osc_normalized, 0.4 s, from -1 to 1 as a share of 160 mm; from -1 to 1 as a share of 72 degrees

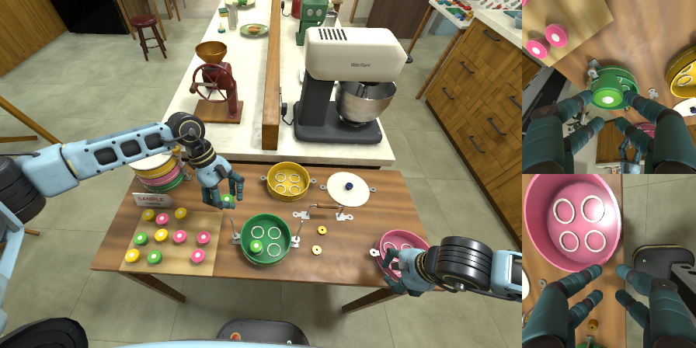R 292 -323 84, 17 -1 -98, -98 6 -17, 15, tips 19 -16 131, 19 16 131, -19 16 131, -19 -16 131. L 429 105 164, -24 -38 -90, 85 -53 0, 33, tips 19 23 131, 19 -26 132, -19 -14 129, -19 15 129. Base. Head 4 53. Camera 128 4 682, 60 4 -80, 6 -100 0

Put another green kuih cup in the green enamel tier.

[0.000, -0.003, -0.001, 0.000, 0.000, 0.000, 0.72, 0.000, 0.000, 0.000, 0.000, 0.000, 0.000, 0.000, 0.000, 0.000, 0.000, 0.000, 0.000, -0.160, -0.348, -0.092, -0.001, 0.001, -0.112, 0.68, 0.000, 0.000, 0.000, 0.000, 0.000, 0.000, 0.000, 0.000, 0.000, 0.000, 0.000, 0.000, 0.000, 0.000, 0.000, 0.000, 0.000]
